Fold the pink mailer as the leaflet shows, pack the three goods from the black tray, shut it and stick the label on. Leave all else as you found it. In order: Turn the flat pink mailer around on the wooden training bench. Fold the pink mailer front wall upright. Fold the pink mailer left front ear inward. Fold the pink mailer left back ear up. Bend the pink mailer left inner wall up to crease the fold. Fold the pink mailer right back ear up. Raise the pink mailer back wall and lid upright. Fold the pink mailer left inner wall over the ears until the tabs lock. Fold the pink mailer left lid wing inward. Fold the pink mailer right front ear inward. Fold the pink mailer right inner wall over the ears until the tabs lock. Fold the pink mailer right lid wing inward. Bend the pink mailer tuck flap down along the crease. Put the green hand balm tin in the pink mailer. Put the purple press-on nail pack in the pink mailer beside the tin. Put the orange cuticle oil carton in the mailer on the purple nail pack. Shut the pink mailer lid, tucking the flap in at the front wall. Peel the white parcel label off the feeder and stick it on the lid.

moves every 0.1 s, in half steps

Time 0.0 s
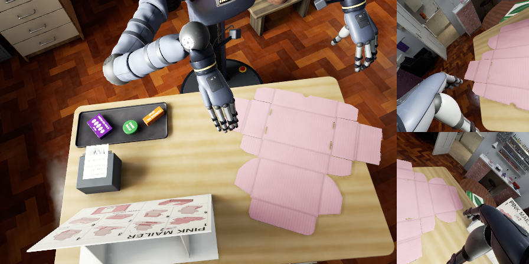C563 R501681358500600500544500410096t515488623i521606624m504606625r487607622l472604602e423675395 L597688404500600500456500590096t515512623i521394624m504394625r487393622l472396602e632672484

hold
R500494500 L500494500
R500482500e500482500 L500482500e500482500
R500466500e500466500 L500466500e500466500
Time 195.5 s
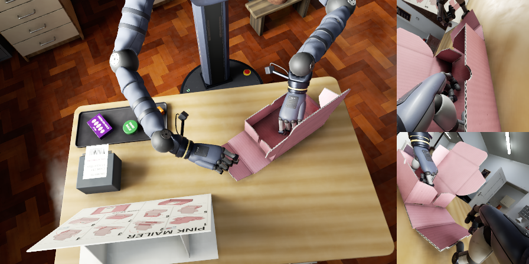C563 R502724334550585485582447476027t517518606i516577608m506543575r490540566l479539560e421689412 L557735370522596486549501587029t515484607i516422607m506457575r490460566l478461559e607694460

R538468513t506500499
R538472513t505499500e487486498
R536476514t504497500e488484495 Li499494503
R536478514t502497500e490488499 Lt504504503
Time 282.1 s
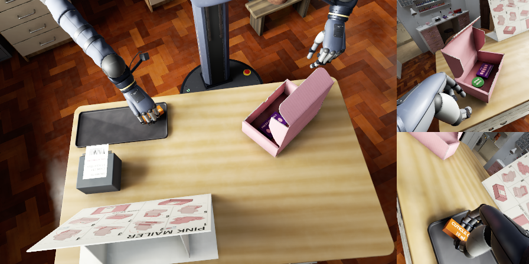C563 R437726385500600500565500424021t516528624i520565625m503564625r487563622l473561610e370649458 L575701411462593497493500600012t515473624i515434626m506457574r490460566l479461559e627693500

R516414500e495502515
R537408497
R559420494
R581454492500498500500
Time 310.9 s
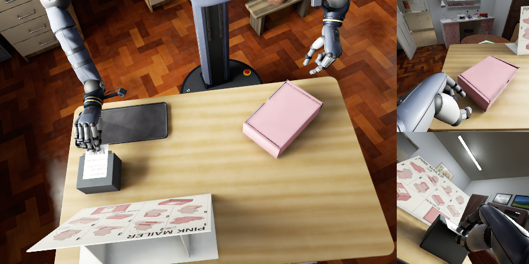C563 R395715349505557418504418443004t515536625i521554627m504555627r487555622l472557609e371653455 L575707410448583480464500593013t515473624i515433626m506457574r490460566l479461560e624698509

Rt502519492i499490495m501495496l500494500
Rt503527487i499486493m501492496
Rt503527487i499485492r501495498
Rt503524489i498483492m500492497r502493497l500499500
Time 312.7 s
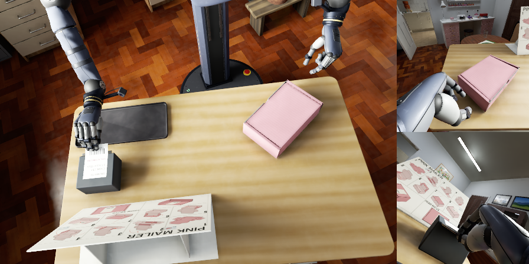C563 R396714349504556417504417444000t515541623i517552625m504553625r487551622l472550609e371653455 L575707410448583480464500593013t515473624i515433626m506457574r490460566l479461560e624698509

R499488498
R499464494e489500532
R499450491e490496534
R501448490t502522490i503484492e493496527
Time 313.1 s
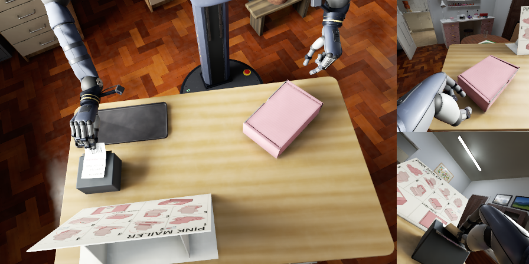C563 R395708348505558418504418443000t515542623i517552625m504551624r488546620l472550609e370653460 L575707410448583480464500593013t515473624i515433626m506457574r490460566l479461560e624698510

R503446485e494494517
R501448478e498494508
R502454476e499496503
R502452476
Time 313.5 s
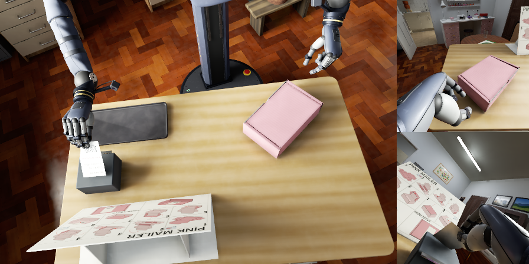C563 R396697344505558419504418442000t515543623i517552625m504551625r488545620l472550609e369652463 L575707410448583480464500593013t515473624i515433626m506457574r490460566l479461560e624698510

R500450477t501521491i503482492r500501500
R502450476
R502452476
R502456476
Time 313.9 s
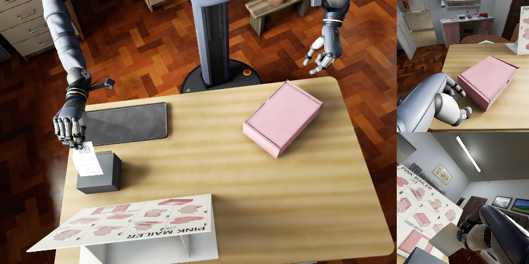C563 R396686338505558418504418442000t515543623i518553625m504552625r488546620l472550609e369651462 L575707410448583480464500593013t515473624i515433626m506457574r490460566l479461560e624698510

R501474486t500520490i501483492r500501501
R500492496
R500498500
Rt500520491i499486494r500499500
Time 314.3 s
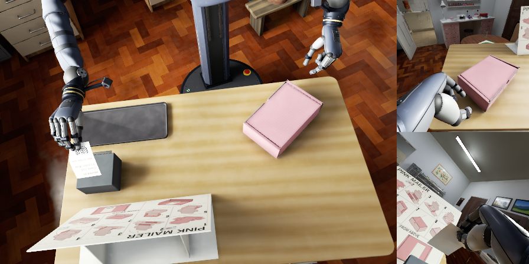C563 R396683336505558418504418443000t515543623i521552625m504553625r488547621l472550609e369651462 L575707410448583480464500593013t515473624i515433626m506457574r490460566l479461560e624698510

hold
hold
hold
hold
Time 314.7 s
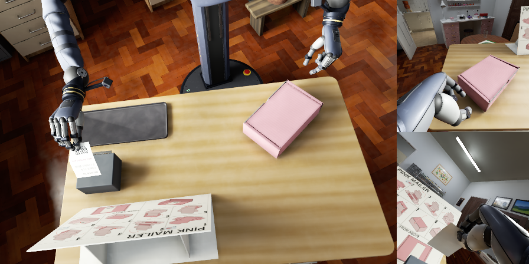C563 R396683336505558418504418443000t515543623i520553625m504553625r488546620l472550609e369651462 L575707410448583480464500593013t515473624i515433626m506457574r490460566l479461560e624698510

Rt500519491i500485493m501493496
hold
hold
R526500508500496500500i496491496m500490495
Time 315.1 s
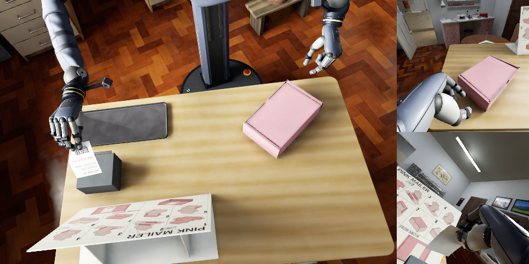C563 R396683336505558418504418443000t514543623i525551625m505554626r488546620l472550609e369651462 L575707410448583480464500593013t515473624i515433626m506457574r490460566l479461560e624698510

R568502521500490500500t501519491i496493497m500489494
R593502529499488498500
R600500530500486500500t503519492i498487495m501490495l500499500
R600500530500486500500i498485494
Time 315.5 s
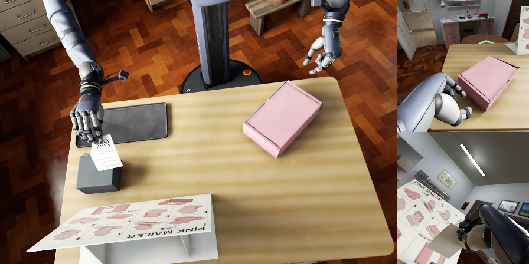C563 R414683342512557419509418443000t514544623i522553626m504554625r488546620l472550609e369651461 L575707410448583480464500593013t515473624i515433626m506457574r490460566l479461560e624698510

R599502531500486500500
R599502531500486500500
R599500531500486500500t503520491i497487494
R599502531500486500500
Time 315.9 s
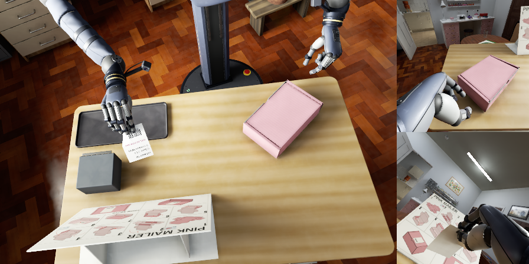C563 R436683349520557421514418444000t514543623i523552625m504554626r488546620l472549609e371650455 L575707410448583480464500593013t515473624i515433626m506457574r490460566l479461560e624698510

R598500529500484500500
R598500529500484500500
R598502529500486500500t504520491i498486493m500489494
R599502531500486500500
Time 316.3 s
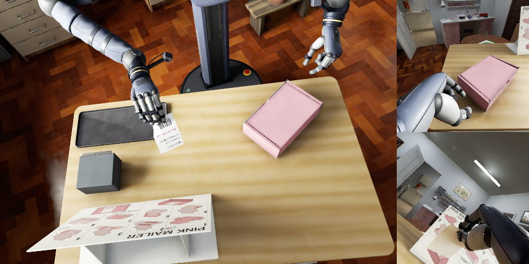C563 R458684355529557423520418447000t514543623i521552625m504553625r488546620l472549609e375651445 L575707410448583480464500593013t515473624i515433626m506457574r490460566l479461560e624698510

R599502531500486500500e532500435
R599500531500486500500i500483493m502492496e542498429
R600500530500486500500e547502429
R598502529500486500500i501482492e552506430
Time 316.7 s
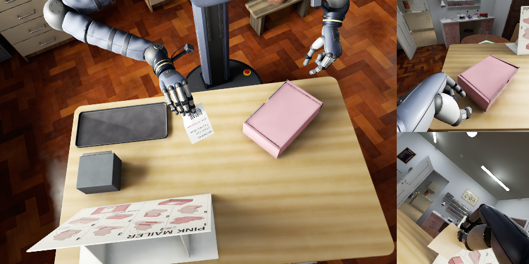C563 R481684362536557426526418449000t513543623i518552625m503553625r488546620l472549609e383651430 L575707410448583480464500593013t515473624i515433626m506457574r490460566l479461560e624698509

R598500529500486500500i501481491e557500430
R599500531500486500500e562502432
R599502531500486500500i500483492m501491496e568506435
R599502531500486500500t503520491i498487494m501491495e573508439
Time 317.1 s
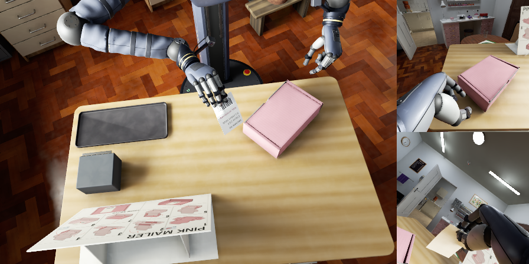C563 R503684369544557431531418452000t515542623i524551625m503553625r488546620l472549609e397652415 L575707410448583480464500593013t515473624i515433626m506457574r490460566l479461560e624698510

R599500531499486498500i496489495e578508443
R599502531502486499500e584510449
R598500529500486500500i497487494e589508455
R599504519500486500500i499484493e584508461
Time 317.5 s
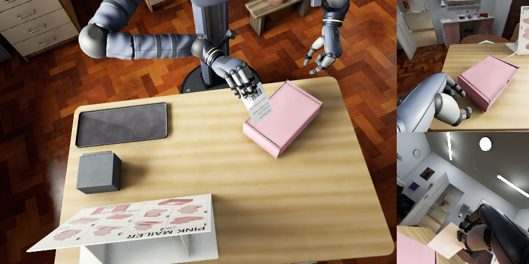C563 R525685375551557436536418455000t515543623i521553626m503552625r488546620l472549609e415654404 L575707410448583480464500593013t515473624i515433626m506457574r490460566l479461560e624698510

R600510504500486500500e583512468
R596520490500488500500i496487494e584512474
R591528477499490498500i493493497m502490495e581516481
R566524478500494500500
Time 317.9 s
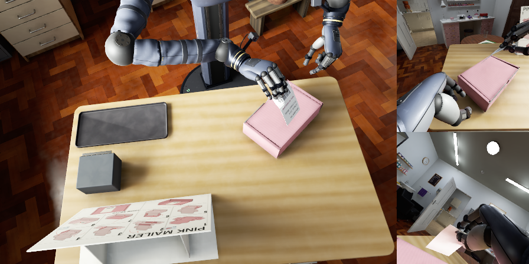C563 R549690373557557441540418459000t515542623i523552626m503553625r488546620l472549609e437658397 L575707410448583480464500593013t515473624i515433626m506457574r490460566l479461560e625698509

R528510488t504520492i496488495
Ri497483493
hold
Ri495485493m500490494
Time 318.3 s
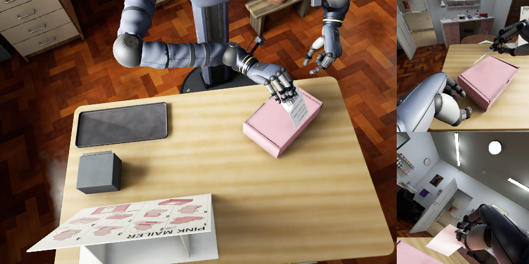C563 R550690373557557441540418459000t517542624i527550625m504553626r488546620l472549609e437658397 L575706410448583480464500593013t515473624i515433626m506457574r490460566l479461560e625698509

Rt502521491i493491496m500489494
Rt503522490i494489495
Rt505521491i499483492m502491496
R498500501
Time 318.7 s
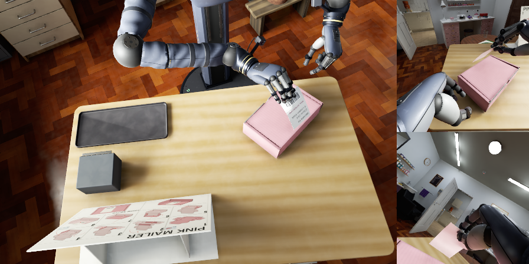C563 R550690372557557441540418459000t514542624i520552626m502551625r488546620l472549609e437658397 L575707410448583480464500593013t515473624i515433626m506457574r490460566l479461560e625698509

hold
hold
hold
hold
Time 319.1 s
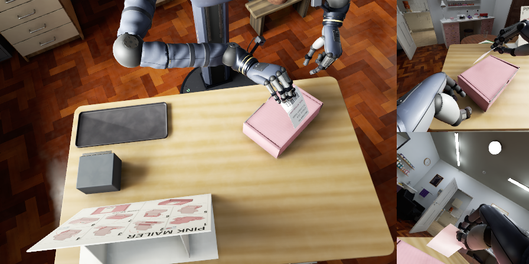C563 R550690372557557441540418459000t515542624i522551626m503552625r488546620l472549609e437658397 L575707410448583480464500593013t515473624i515433626m506457574r490460566l479461560e625698509

hold
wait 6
Ri497484492m501490494
hold
hold
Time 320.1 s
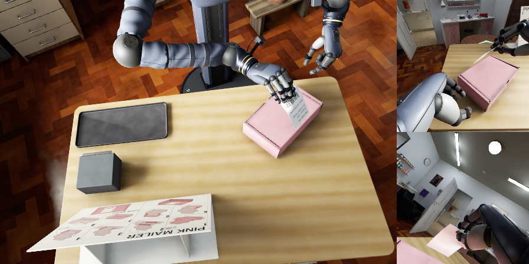C563 R550690372557557441540418459000t516542624i524551625m503552625r488546620l472549609e437658397 L575707410448583480464500593013t515473624i515433626m506457574r490460566l479461560e625698509

hold
hold
hold
hold
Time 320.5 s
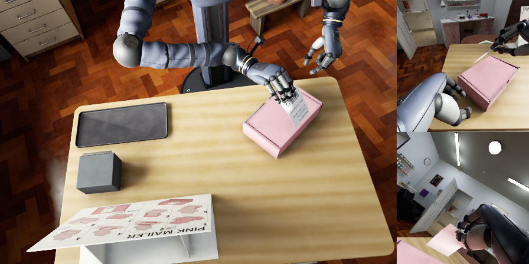C563 R550690372557557441540418459000t516542624i524551625m502552625r488546620l472549609e437658397 L575707410448583480464500593013t515473624i515433626m506457574r490460566l479461560e625698509

hold
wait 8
Ri495483492
hold
hold
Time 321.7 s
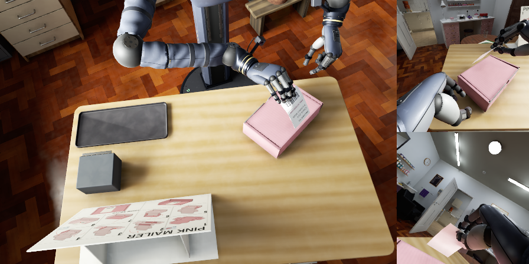C563 R550690373557557441540418459000t515542624i522552626m502551625r488546620l472549609e437658397 L575707410448583480464500593013t515473624i515433626m506457574r490460566l479461560e625698509

hold
hold
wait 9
Rt504521491i498481491
hold
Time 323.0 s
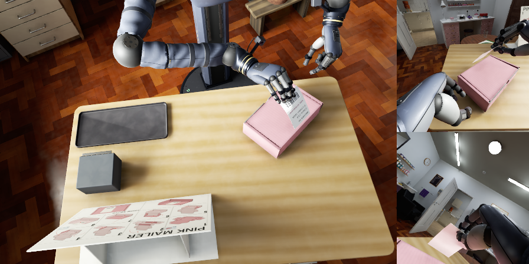C563 R550690372557557441540418459000t515542624i521551626m502551625r488546620l472549609e437658397 L575707410448583480464500593013t515473624i515433626m506457574r490460566l479461560e625698509

hold
hold
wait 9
R491506496500502500500 L495496491494510494500i500502499
R480512493500504500500 L487490482489518485500t500495499i501508498m500500499r500500499l500500499
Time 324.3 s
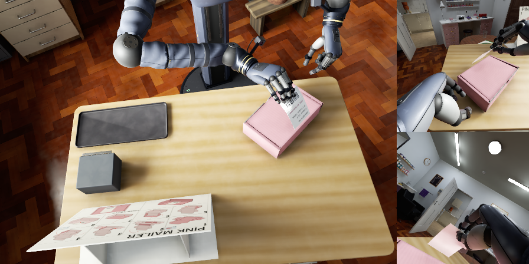C563 R549691372557557441540418459000t515542624i522551626m502551625r488546620l472549609e436658397 L574706409449584480467502594012t515473624i515433626m506457574r490460566l479461560e625698509

R475514489500504500500 L484488477488520484500t500498500i500503500m500499500l500499500
R476514491500504500500 L484488477488520484500t501495499i501505499m500500499
R485516495 L487488478486520485500t501489497i502510497m500500497r500500498l500499498
R497516499 L488488479486520485500t500499500i500502500m500500501r500500501l500501500
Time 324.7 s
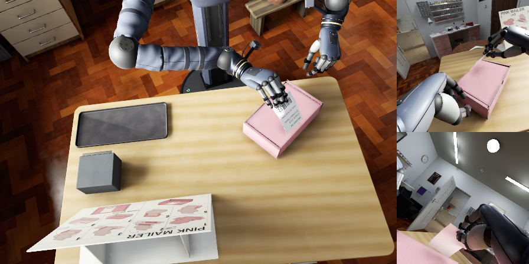C563 R545694370555557440539418458000t515542624i522551626m502551625r488546620l472549609e433660398 L571704404457588480483514598003t516467623i516441624m506457573r490460565l479460559e625698503

R502516499 L486488480488522484500t500494499i500506499m500500499r500500499l500500499
R502514499e504504500 L487490478488520484500t500504502i499496502m500500502r500500501l500501501
R500510500i498480490m502490494e504502500 L487490478486520485500t499505501i499495501
R497504502 L485488479486520485500
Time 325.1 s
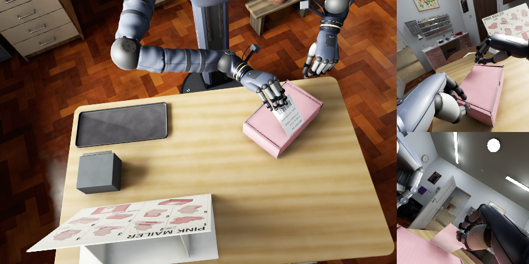C563 R545697370555557439539418458000t515542624i521551626m502551625r488546620l472549609e434662398 L569702399464591478501525597002t515466624i516441625m506457574r490460565l478461559e624697497

R490512510503500501500 L486488480488520484500
R483522519505500504500 L486488480488522484500t500501501
R482530520507500508500 L485490479486522485500
R481532518509500508500e492498502 L484492472487518486500i500499500
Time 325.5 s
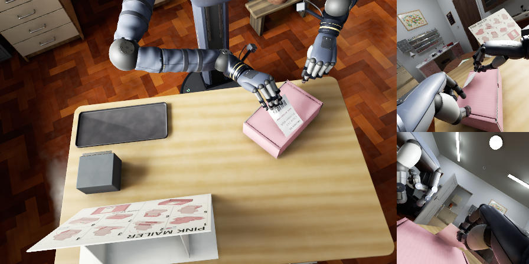C563 R542701373553561441541421455000t514542624i520551625m502551624r488545620l472549609e431664399 L566699394472592474520532592008t515470624i515438625m506457574r490460566l478461559e624696491

R482534517513500511500 L478504446493510492500
R486530513513500511500 L471518415
R492520507508500507500 L465526400
Rt503521491i500481490m503490494 L465526400
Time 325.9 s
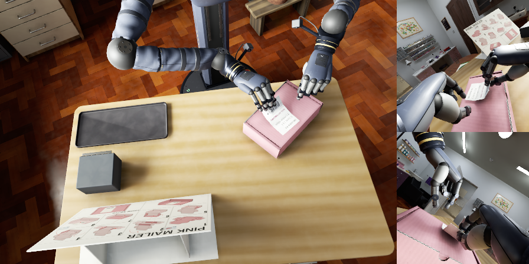C563 R539708376549569447546427449000t514542624i520551625m502551624r488545620l472549609e430663399 L560702378474593473526534590008t515470625i515437625m506457574r490460566l478461559e616698477

R500500500501500502500 L462538411
L460548426
L473542458
L492532486
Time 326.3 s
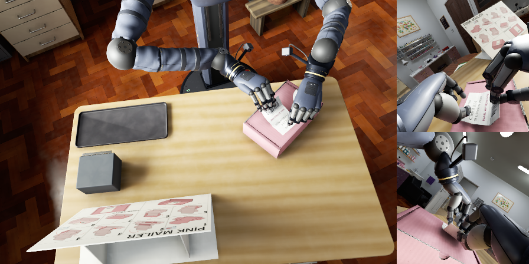C563 R539708376549569447547428449000t514542624i519551625m501551624r488545620l472549609e430663399 L552711362474593473526534590008t515470625i515437625m506457574r490460566l478461559e605700465

L502526499
L502526503500500500500t500501500
R500502500 L500526500
Lt499505501
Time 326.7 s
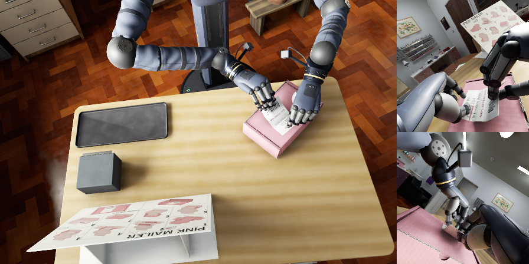C563 R539708377548569447547428449000t514541624i519551625m502551624r488545620l472549609e430663399 L553713363474592472526535590003t516465623i515437625m506457574r490460566l478461559e605701466

Lt499507501
Lt498508502
Rt502516494i500486494m503492496 Lt498510502
Rt501506498i500495498m501497499 Lt498511503
